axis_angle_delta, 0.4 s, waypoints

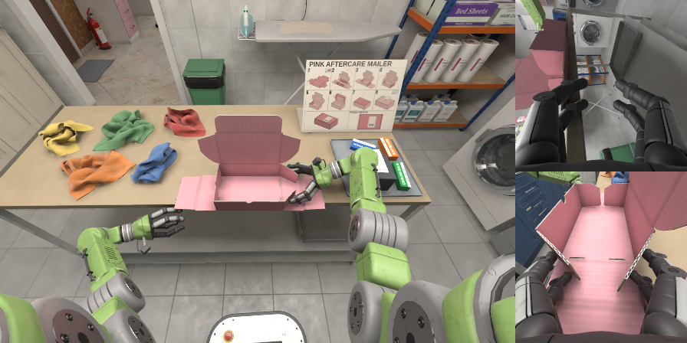R 554 -149 850, -1 88 -47, 100 1 0, 123, tips 18 -72 146, 18 68 147, -18 52 146, -18 -56 146. L 482 263 765, 36 -89 -27, -10 25 -96, 39, tips 19 28 147, 18 -27 146, -18 -28 146, -18 28 146. Base. Head -3 52. Camera 107 -4 1506, 62 -3 -78, -6 -100 0

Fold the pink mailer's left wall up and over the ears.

right position: -0.1 0.1 -0.5; rotation: -0.47 0.36 0.80 0.4; gripper: 12.0; thumb: 0.0 0.3 0.1; index: 0.0 -0.2 0.0; middle: 0.0 0.0 0.1; ring: 0.0 0.3 0.0
left position: 0.0 -1.2 0.1; rotation: -0.77 -0.09 0.63 0.5; gripper: 3.9; thumb: 0.0 0.0 0.0; index: 0.0 0.0 0.0; middle: 0.0 0.0 0.0; ring: 0.0 0.0 0.0
base: 0.0 0.0 0.0
